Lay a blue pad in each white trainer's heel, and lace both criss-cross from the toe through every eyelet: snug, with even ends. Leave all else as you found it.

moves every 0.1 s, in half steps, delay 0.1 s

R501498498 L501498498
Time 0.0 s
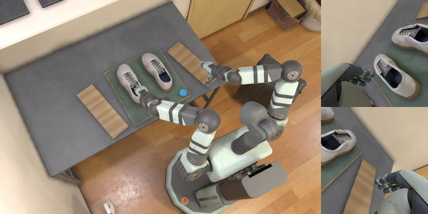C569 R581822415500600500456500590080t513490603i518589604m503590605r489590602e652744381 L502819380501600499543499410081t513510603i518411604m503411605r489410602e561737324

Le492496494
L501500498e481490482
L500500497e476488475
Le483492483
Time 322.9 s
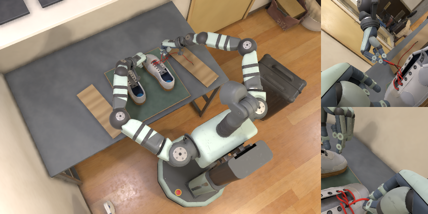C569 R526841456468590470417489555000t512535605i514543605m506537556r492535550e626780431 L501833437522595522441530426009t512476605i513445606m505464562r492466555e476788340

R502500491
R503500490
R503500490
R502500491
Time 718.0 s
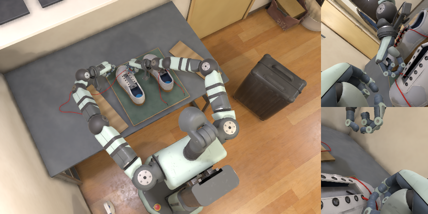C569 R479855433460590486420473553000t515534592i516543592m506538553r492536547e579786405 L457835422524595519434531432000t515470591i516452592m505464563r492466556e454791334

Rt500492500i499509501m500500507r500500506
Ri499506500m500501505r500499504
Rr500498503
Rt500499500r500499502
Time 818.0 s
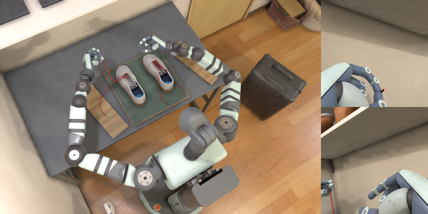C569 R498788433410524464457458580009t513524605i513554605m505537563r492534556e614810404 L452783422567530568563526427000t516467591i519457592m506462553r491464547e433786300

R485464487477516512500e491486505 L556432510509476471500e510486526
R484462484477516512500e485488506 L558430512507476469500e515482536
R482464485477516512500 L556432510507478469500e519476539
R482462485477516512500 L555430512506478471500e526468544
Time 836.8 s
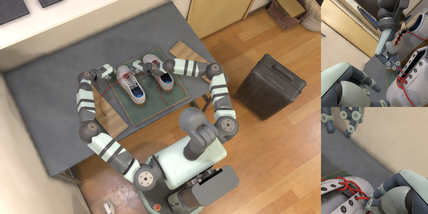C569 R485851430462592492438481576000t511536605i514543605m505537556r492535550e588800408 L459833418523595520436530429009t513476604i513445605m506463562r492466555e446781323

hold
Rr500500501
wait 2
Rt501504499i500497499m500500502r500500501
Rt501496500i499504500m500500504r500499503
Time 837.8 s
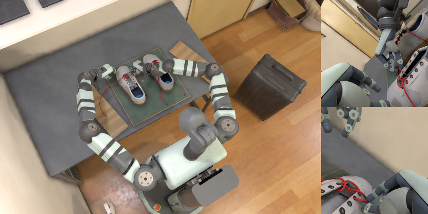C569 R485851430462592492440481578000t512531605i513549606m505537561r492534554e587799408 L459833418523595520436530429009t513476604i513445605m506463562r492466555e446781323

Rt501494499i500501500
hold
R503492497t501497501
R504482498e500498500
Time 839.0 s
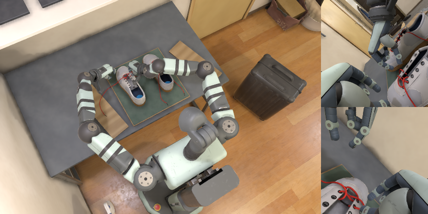C569 R482844427482598502442488581006t513526604i513552605m505537562r492534555e575791405 L459833418523595520436530429009t513476604i513445605m506463562r492466555e446781323

R482494478515510469500
R482496478513508472500
R487502484509506479500
R495508491505504488500e462492471
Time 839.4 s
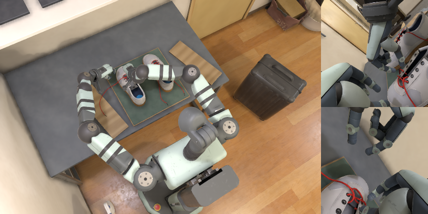C569 R479844422504599512445492583005t513526604i513552605m505537562r492534555e556785396 L459833418523595520436530429009t513476604i513445605m506463562r492466555e446781323

hold
R503502500501500498500
hold
hold
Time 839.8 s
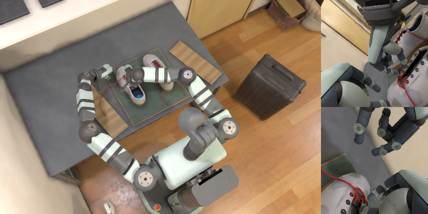C569 R478845422508599513446493584005t513526604i513552605m505537562r492534555e552784392 L459833418523595520436530429009t513476604i513445605m506463562r492466555e446781323

R503500497503500497500i500498500
R501502496506498492500t499499500i500499500e480492483
R499506494512496482500t500504499i501495498m500500499r500500499
R496510492516494474500t499500500i500499500m500499500r500500501
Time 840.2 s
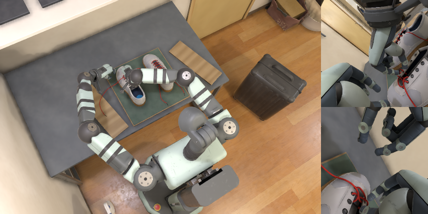C569 R478846422512598516445493583005t513526604i513551605m505537562r492534555e550783391 L459833418523595520436530429009t513476604i513445605m506463562r492466555e446781323

R496514492517492470500t500501500i500501500m500500501r500500501
R498514493519492471500t500502500i500498500m500500499r500500499
R501516496515494479500t500504499i500495499m500500497r500500497
R503516500510498485500
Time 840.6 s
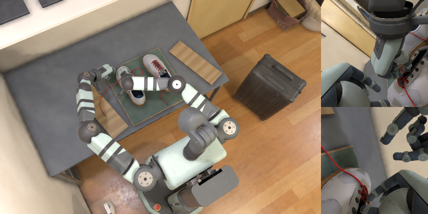C569 R477849421530591529439495579002t513528604i514549605m505537562r492534555e540784381 L459833418523595520436530429009t513476604i513445605m506463562r492466555e446781323

R505514504t500499501i500502501m500500501r500500501
R506514505t500498501i500502501
R508514506t500499501i500504501
R509514505
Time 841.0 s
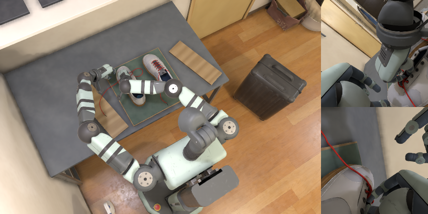C569 R478852422534588532439496579001t513529604i514548605m505536562r492534555e537787378 L459833418523595520436530429009t513476604i513445605m506463562r492466555e446781323

R509512502i499502500
R509510502
R507506501
hold
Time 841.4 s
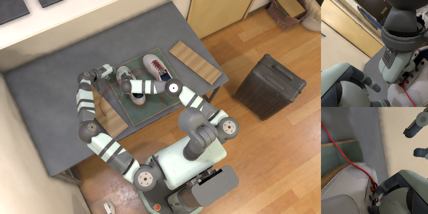C569 R479854423534588532439496579001t513529604i513550605m505537562r492534555e537788379 L459833418523595520436530429009t513476604i513445605m506463562r492466555e446781323

Rt500499500
hold
hold
Rt500499501
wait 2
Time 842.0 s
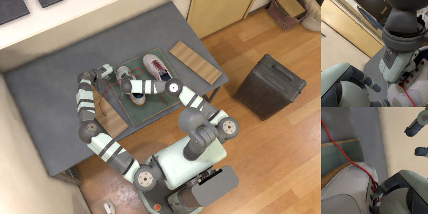C569 R479855423534588532439496579002t512529604i513550605m505537562r492534555e538788380 L459833418523595520436530429009t513476604i513445605m506463562r492466555e446781323

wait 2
R506500499t500505500i500497500
Rt500507499i500495500
Ri501495500
Rt501506500i501495500
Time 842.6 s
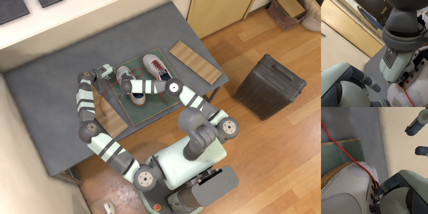C569 R479855423534588532439496579000t512533605i513547606m505537562r492534555e538788380 L459833418523595520436530429009t513476604i513445605m506463562r492466555e446781323

Ri501495499
Rt501505500i501494499
Rt501505499i501494498
hold
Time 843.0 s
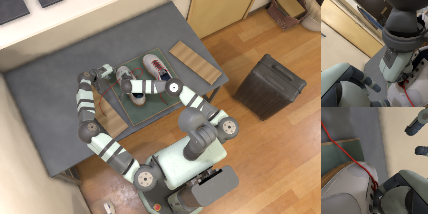C569 R479855423534588532439496579000t512536605i514544606m505537562r492534555e538788380 L459833418523595520436530429009t513476604i513445605m506463562r492466555e446781323

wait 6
Rt501507498i501496499
Rt501509498i501495499m500500498r500500498
R504498498499498502500m500500497
R504498498495498506500i500494498r500500497
R503494497490496512500m500500497
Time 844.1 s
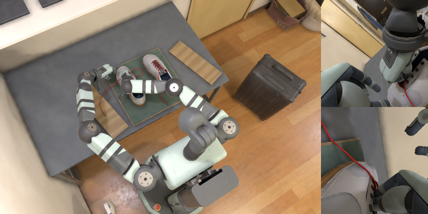C569 R479855423534589532438496578000t512537605i514544606m505537561r492534554e538788380 L459833418523595520436530429009t513476604i513445605m506463562r492466555e446781323

R503490497483494520500i501493498r500501498
R504486498478492526500
R507486498477492531500
R507486498476492532500
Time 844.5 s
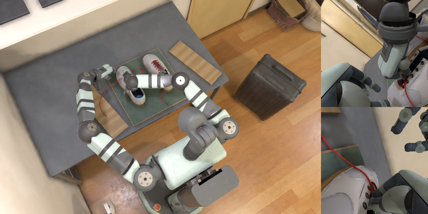C569 R479853422521595523436496577000t512537605i514544606m505537558r492535551e546785388 L459833418523595520436530429009t513476604i513445605m506463562r492466555e446781323

R506486499476492532500
R506488499477490531500
R504488498479486532500
R504490498480486533500
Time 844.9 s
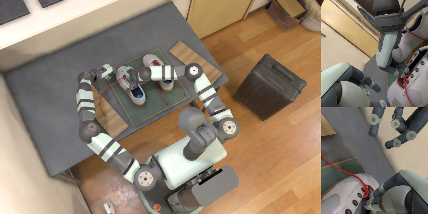C569 R479851422501600510433493574000t512537605i514544606m505537558r492535551e562784399 L459833418523595520436530429009t513476604i513445605m506463562r492466555e446781323

R504490498482488532500
R503490497483490533500
R499490494483492536500e557546522
R498490496485494537500
